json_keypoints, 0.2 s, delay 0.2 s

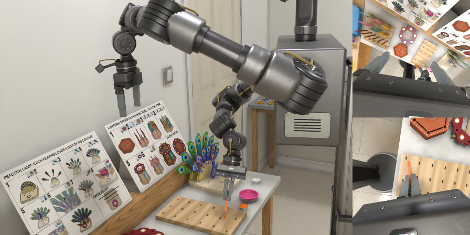R 303 -42 861, 10 40 -91, 98 11 15, 4. L 584 113 1245, 0 0 -100, 0 -100 0, 110. Base. Camera 100 1225 1571, 27 -92 -29, -96 -27 -6
{"right": {"points": [291.9, -91.0, 970.0, 291.7, -43.8, 859.1, 315.2, -41.1, 862.8]}, "left": {"points": [584.3, 112.9, 1364.8, 584.2, 48.0, 1244.8, 584.2, 178.0, 1244.8]}, "base": [0.0, 0.0, 0.000]}

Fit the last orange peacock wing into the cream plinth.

{"right": {"points": [311.5, -107.7, 977.6, 310.3, -75.6, 861.5, 328.1, -67.3, 865.3]}}
